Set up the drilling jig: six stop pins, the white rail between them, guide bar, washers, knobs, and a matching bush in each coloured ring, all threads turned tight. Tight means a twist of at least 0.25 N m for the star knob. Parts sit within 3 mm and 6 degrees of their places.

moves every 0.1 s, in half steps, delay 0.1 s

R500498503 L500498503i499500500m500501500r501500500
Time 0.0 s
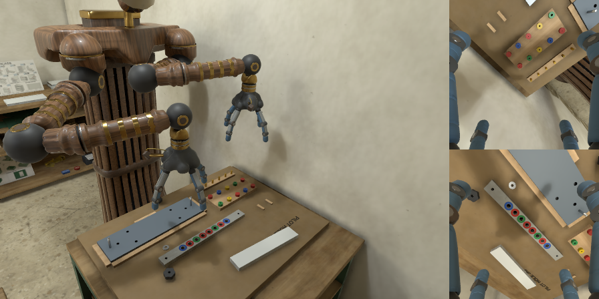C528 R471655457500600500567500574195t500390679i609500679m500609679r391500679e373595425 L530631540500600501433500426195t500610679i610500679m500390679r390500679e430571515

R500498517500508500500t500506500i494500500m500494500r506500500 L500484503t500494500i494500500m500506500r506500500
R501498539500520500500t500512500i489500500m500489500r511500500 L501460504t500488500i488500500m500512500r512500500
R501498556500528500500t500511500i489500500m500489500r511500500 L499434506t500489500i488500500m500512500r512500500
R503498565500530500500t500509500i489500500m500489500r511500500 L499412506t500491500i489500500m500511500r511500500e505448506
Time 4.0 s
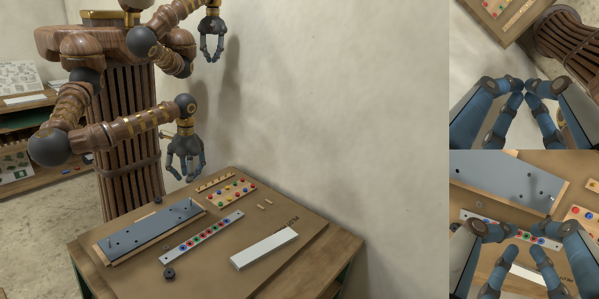C528 R472655482500600500594500535033t500473679i526500679m500526679r474500679e386599427 L489564592500600501433500426010t500515679i514500678m500485679r486501678e429541522

hold
hold
B499498506
B498492520
B497484537
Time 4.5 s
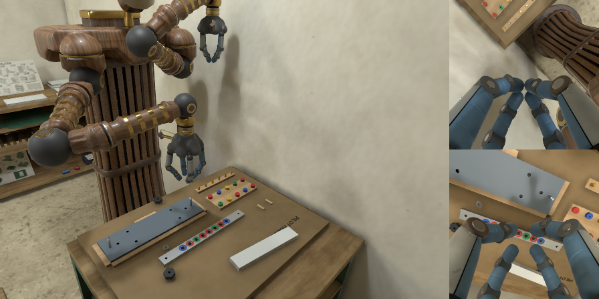C528 R473655483500600500593500536034t500473679i527500679m500527679r473500679e389599426 L489565593500600501434500425010t500515679i514500678m500485679r486501678e430541522

B496478550
B495475559
B495474563
B495475561
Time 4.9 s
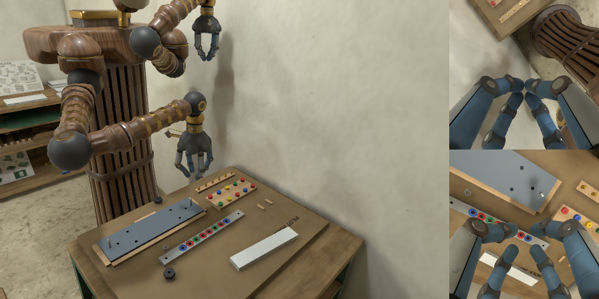C528 R481655490500600500587500549034t500473679i527500679m500527679r473500679e404599422 L481564601500600501445500416010t500515679i514500678m500485679r486501678e432541523

B496478554
B497483543
B498489527
B499496510
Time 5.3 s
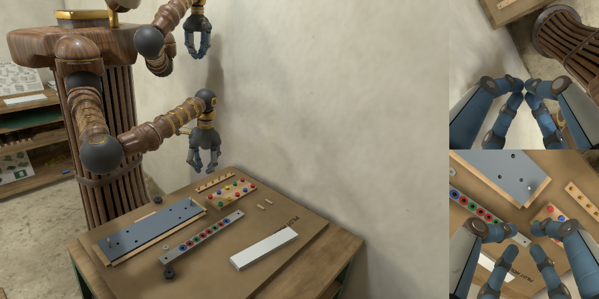C528 R489655500499600500577500564034t500473679i527500679m500527679r473500679e428599420 L470564609500600500461500408010t500515679i514500678m500485679r486501678e436540524

hold
hold
hold
hold
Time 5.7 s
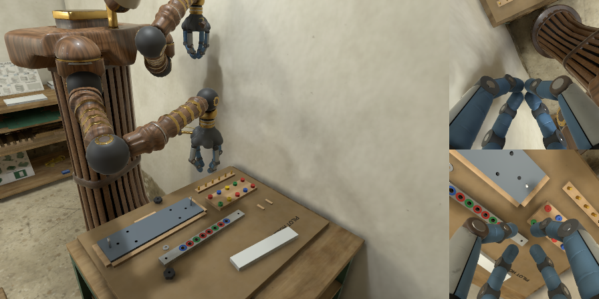C528 R490655501499600500577500564034t500473679i527500679m500527679r473500679e428599420 L470564610500600500461500408010t500515679i514500678m500485679r486501678e436540524

hold
R494518519500508500500
R488540538500520500500
R485558553500528500500
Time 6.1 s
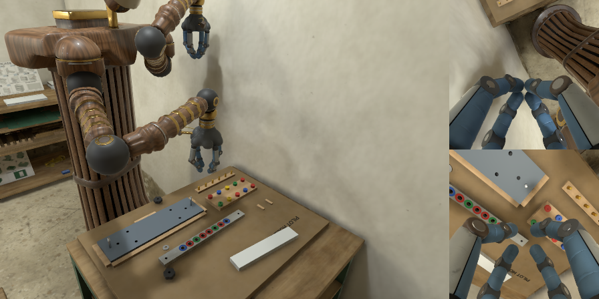C528 R489656502499600500578500562034t500473679i527500679m500527679r473500679e428600420 L469564609500600501461500408010t500515679i514500678m500485679r486501678e436541524

R483570562499532498500
R481576566499534498500
R480576567500536500500e523558535
R480576567500536500500e522558536
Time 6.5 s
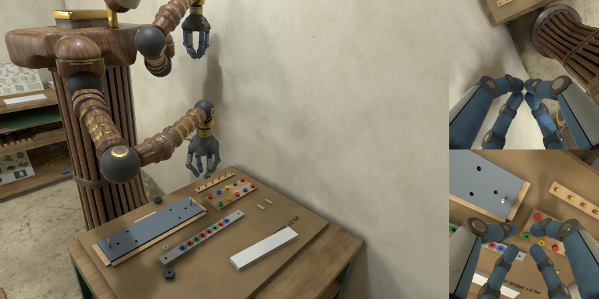C528 R485674517500600500592500538034t500473679i527500679m500527679r473500679e435615429 L470564610500600501461500408010t500515679i514500678m500485679r486501678e436541524

R480576567500534500500e518562539
R481576566502534499500
R482572563500534497500
R483560552499528498500
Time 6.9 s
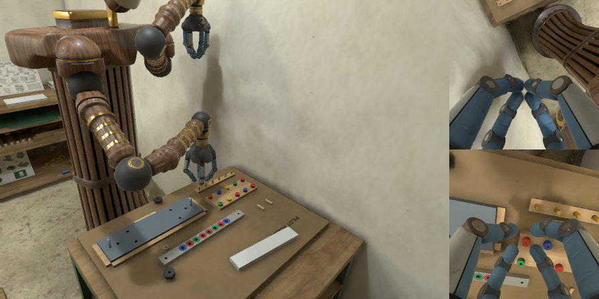C528 R481692531500600500599500511034t500473679i527500679m500527679r473500679e438630439 L469564610500600501461500408010t500515679i514500678m500485679r486501678e436541524

R487542539500520500500
R492522523502510499500
hold
R500498500500500500500
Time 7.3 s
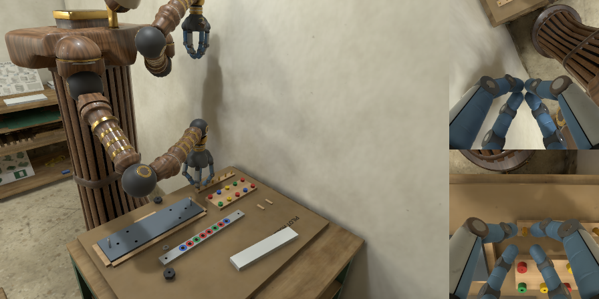C528 R479700538500600500600500499034t500473679i527500679m500527679r473500679e439635443 L469564610500600501461500408010t500515679i514500678m500485679r486501678e436541524

R500498500
R500500503t500502500i497500500m500497500r503500500
R500508503t500505500i495500500m500495500r505500500
R498516501i495500500m500495500r505500500
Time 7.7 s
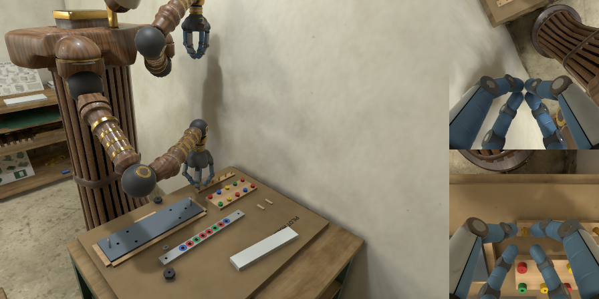C528 R479700538500600500600500499032t500474679i526500679m500525679r475500679e439636443 L469564610500600501461500408010t500515679i514500678m500485679r486501678e436541524

R498520501t500505500i495500500m500495500r505500500e497502500
R498520504t500505500i495500500m500495500r505500500
R498514504t500505500i495500500m500495500r505500500
R498508501t500505500i494500500m500494500r506500500
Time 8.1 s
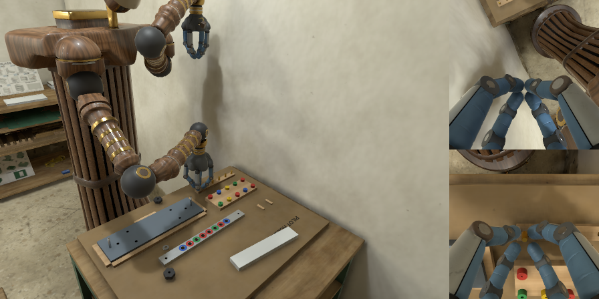C528 R479705538500600500600500499019t500481679i520500679m500520679r480500679e438637443 L469564610500600501461500408010t500515679i514500678m500485679r486501678e436541524

Rt500505500i494500500m500494500r506500500
R500500503t500505500i494500499m500494499r506500499
Rt500505500i494500499m500494499r506500499
Rm500499500
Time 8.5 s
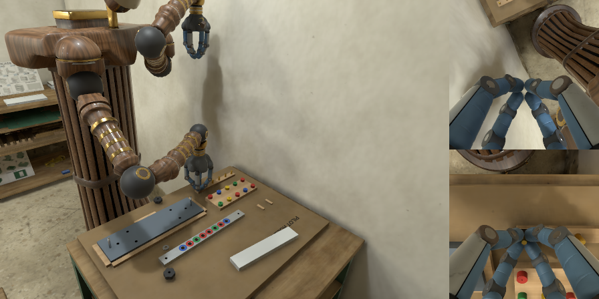C528 R479705538500600500600500499008t500486679i514500679m500514679r486500679e438637443 L469564610500600501461500408010t500515679i514500678m500485679r486501678e436541524

Rt500503497i494500496m500493496r506500496
Rt500507495i488500492m500487492r512500492
Rt500510494i484500490m500483490r516500490
R498496501i485500491m500485491r515500491
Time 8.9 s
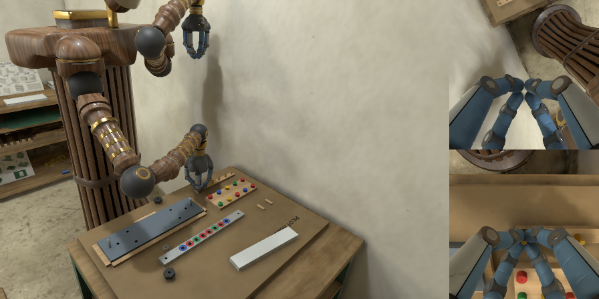C528 R479705538500600500600500499005t500487678i512500679m500512679r488500679e438637443 L469564610500600501461500408010t500515679i514500678m500485679r486501678e436541524

R498484501t500509495
R500470503
R498454501r514500492
R496442495
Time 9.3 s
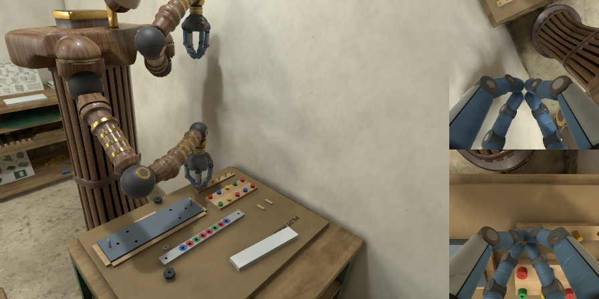C528 R479702537500600500600500499004t500488678i512500678m500512679r488500678e438636443 L469564610500600501461500408010t500515679i514500678m500485679r486501678e436541524

R490440473e492468471
R481442447e470462452
R476458426e446468440
R473478416e430478437
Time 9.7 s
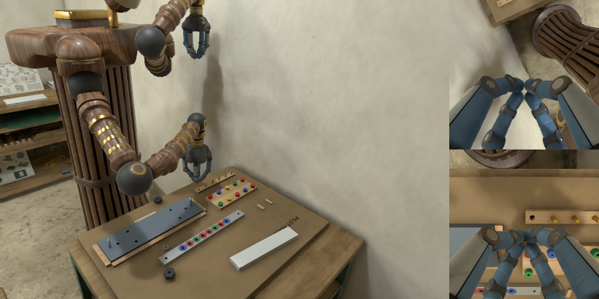C528 R477688529501600500600499499004t500488678i512500678m500512679r488500678e432628433 L470564610500600500461500408010t500515679i514500678m500485679r486501678e436541524

R474492413e419482440
R474500413e416480445
R474510417
R477524428
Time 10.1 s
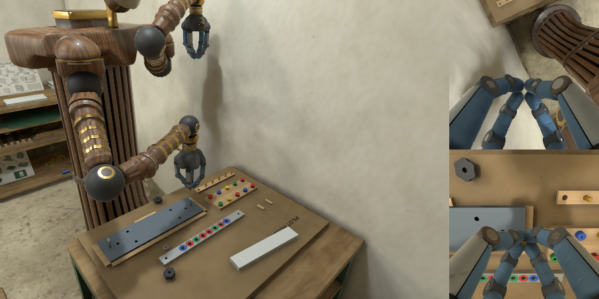C528 R471687508500600500600500499004t500488678i512500678m500512679r488500678e412624420 L469564609500600501461500408010t500515679i514500678m500485679r486501678e436541524

R485534452
R493536478
R498522494
hold
